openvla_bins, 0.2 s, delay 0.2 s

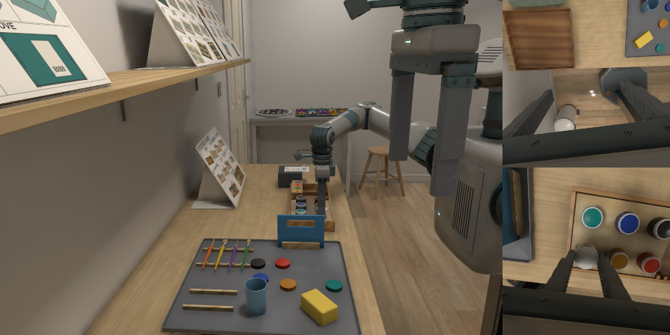R 251 143 1362, 5 95 29, 13 -30 95, 44. L 211 -1 484, 4 95 30, 2 -30 95, 128. Base. Camera 627, -4 -95 -30

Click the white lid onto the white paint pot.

128 129 128 128 128 128 67 128 128 128 128 128 128 255 128 128 128
